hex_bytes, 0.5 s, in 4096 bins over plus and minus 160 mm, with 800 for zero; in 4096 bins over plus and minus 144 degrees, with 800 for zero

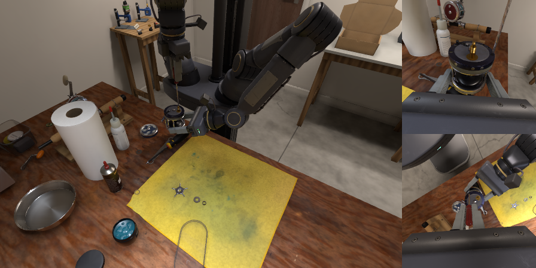R -77 350 636, 0 100 0, 52 0 -86, 11. L -89 522 606, -91 34 25, 27 1 96, 69. Base. Camera 594, 0 69 73, 100 0 0

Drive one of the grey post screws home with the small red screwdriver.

7DF8257FF8047FFB8DFFF80080080080080080075D800800800
